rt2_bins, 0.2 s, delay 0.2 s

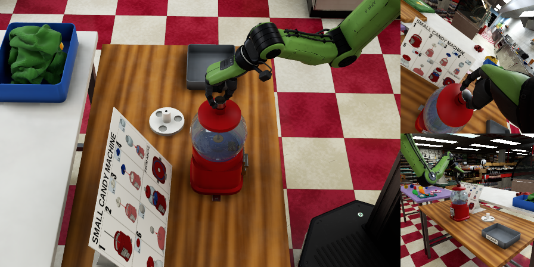R 514 -282 325, 0 0 -100, 88 -47 0, 5, tips 0 32 124, 30 60 126, 6 45 71, -10 41 62. Base. Camera 993 611 1406, -27 -58 -77, -91 42 1

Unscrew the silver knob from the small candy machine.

0 128 128 128 128 128 128 224 130 125 128 126 131 128 128 128 128 128 128 128 128 128 128
